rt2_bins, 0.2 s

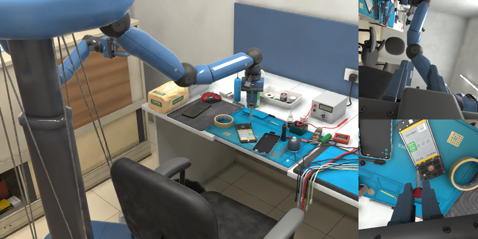R 411 -687 881, 0 0 -100, 0 100 0, 16. L 473 -113 1097, -35 -94 -1, -1 0 100, 35. Base. Camera -1325 -737 1774, 85 19 -49, 19 -98 -4

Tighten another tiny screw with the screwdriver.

0 128 128 129 128 128 208 254 128 128 128 128 128 128 161 128 128 128
